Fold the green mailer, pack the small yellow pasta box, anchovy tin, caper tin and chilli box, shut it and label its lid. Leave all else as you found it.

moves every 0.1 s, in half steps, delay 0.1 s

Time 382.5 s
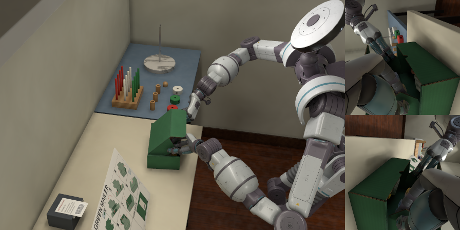C537 R517833676414549491511500401000t521549652i530568655m506569652e628789795 L513830621415550515484502401000t522450651i529431655m506428652e627823506

R496506502 Lt500491497i500512495
Lt500496499i500505498
Lt500501500i500499500
Lm500499500
Li500499500
Lt500500499i500499500m500498500
L498502500t500501500i500498500m500497500
Lt500507500i500494500m500493501
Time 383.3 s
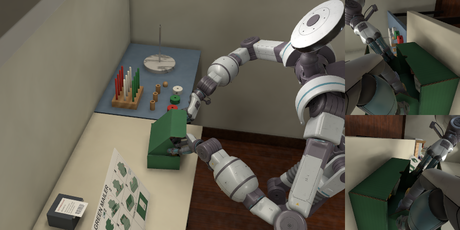C537 R517833676414550491511500401000t521549652i530568655m506569652e628789795 L514830622415550516483502401005t522453651i529429655m506426652e627823506

Lt500514501i500488500m500489502
Lt500519501i500487500m500487502
Lt500519501i500487500m500486501
Li500488500m500487501
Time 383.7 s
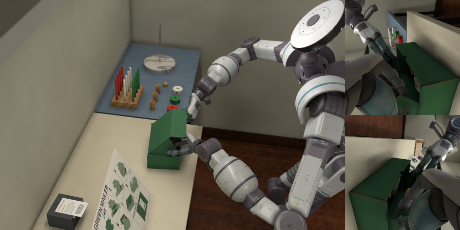C537 R517833676414550491511500401000t521549652i530568655m506569652e628788795 L514830622415550516483502401038t522471653i530415655m506412654e627823506

Lt500509500i500489500m500488500
Lt500508500i500489500m500489500
Rt502511496i500486494 Lt500507501
Lm500497500
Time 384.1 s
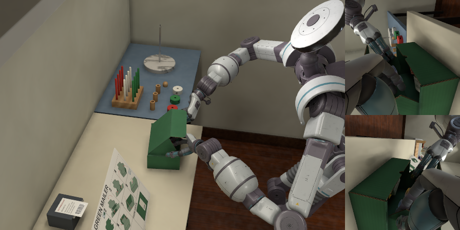C537 R517833676414550491511500401000t521549652i530568655m506569652e628788795 L514830622415550516483502401063t521483653i530401655m506397654e627823506

Lt500502500m500501500
hold
Lm500502500
hold
L500500500
L526484495
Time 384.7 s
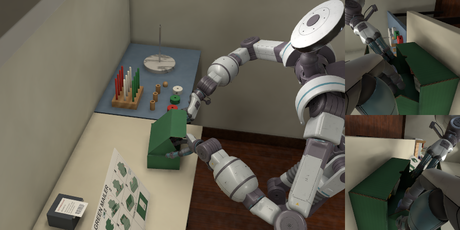C537 R517833676414550491511500401000t521549652i531567655m506569652e628789795 L514830622415550516483502401064t521484653i530400655m506399654e627823506

L559464487
L578452466
L575454440
Rt503511496 L556448431
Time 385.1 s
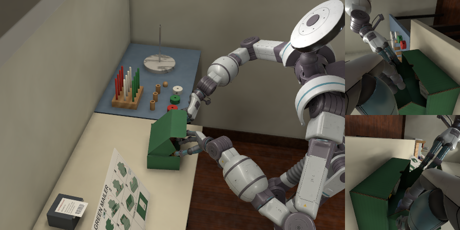C537 R517833676414550491511500401000t521549652i531567655m506569652e628788795 L528822615415550515484502401064t521484653i530400655m506399654e636814495

L537440438500500500500
L516436465500494498500e510454469
L500440494500488494500e480506509
L491448515499480488500
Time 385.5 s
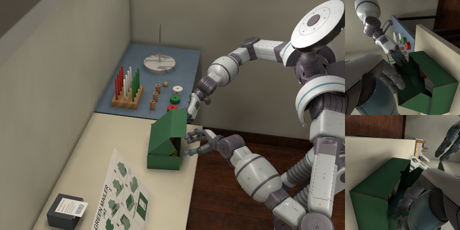C537 R517833676414550491511501401000t521549651i531567655m506569652e628789795 L533809607416552512487502401064t521485653i530400655m506399654e639805488

L487456525499474486500
L485464527499470484500
L486468529499468482500
L486470531499466480500
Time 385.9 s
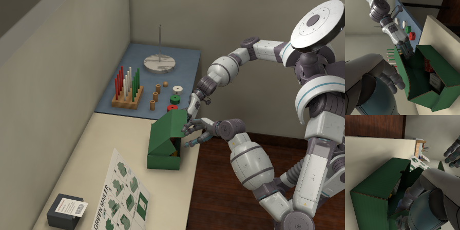C537 R517833676414550491511501401000t521549651i531567655m506569652e627789795 L531802611422562495508502400064t521485653i530400655m506399654e624816501

L486474533499464480500
L486478533499464480500
L486480531501466480500
L484482531501466478500
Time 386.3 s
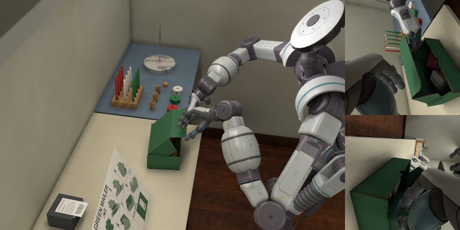C537 R517833676414550491511501401000t521549651i531567655m506569652e628789795 L528797617435572477532499405064t521485653i530400655m506399654e603821520

L484484531501466478500
L484488531501466480500
L484490531503466480500
Rt503510497i498486495 L484492529505468480500e442482569
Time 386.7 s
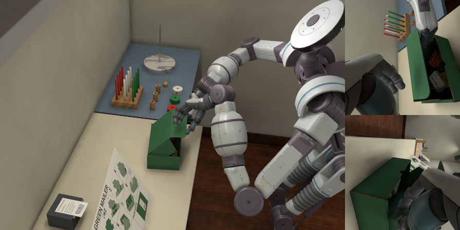C537 R517833676414550491511501401000t521549651i531567655m506569652e628789795 L526795622455582464554493416064t521485653i530400655m506399654e587820539

L484494529505470480500e444466545
L483496527507470482500e452460529
Rt504511497i500485494m500499500 L483498525509470483500e459462522
L483500525511470485500e465466518
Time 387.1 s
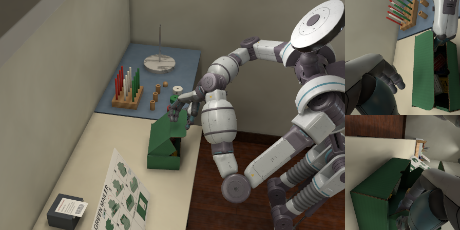C537 R517833676414550491511501401000t521549652i529567655m506569652e628789795 L523794628475589461570488430064t521485653i530400655m506399654e577813547

L481500525513470485500e469468518
L481502525515468487500e471466512
L481502525515468487500e472460502
L483504523515468487500e474458497
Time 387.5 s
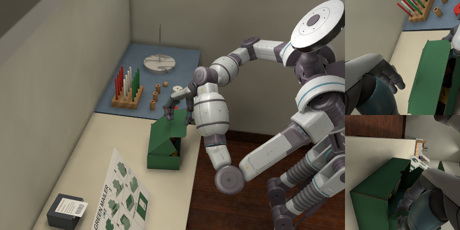C537 R517833676414550491511501401000t522549652i530567655m506568652e628789795 L520795633494594466584486447064t521485653i530400655m506399654e570805549

L485504521515466489500e478456493
L485506521515466489500e479458491
L485506521517466489500e481458491
L485508521517466489500e486468493
